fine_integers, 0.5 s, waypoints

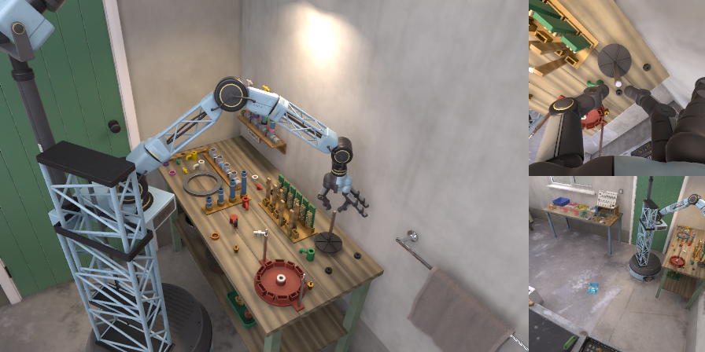R 457 -712 242, 1 -6 -100, 11 -99 6, 26, tips 0 -26 176, 30 125 157, 0 23 178, -30 125 157. Base. Camera -801 -874 1291, 75 29 -59, 39 -92 5
45703,-71196,24205,30774,1735,127,2573,0,-2575,17589,3034,12492,15659,0,2328,17832,-3034,12491,15661,0,0,0

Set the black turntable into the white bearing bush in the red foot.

46108,-71664,22191,30771,1737,132,2654,0,-2604,17623,3034,12413,15702,0,2392,17849,-3034,12411,15704,-3,0,-3
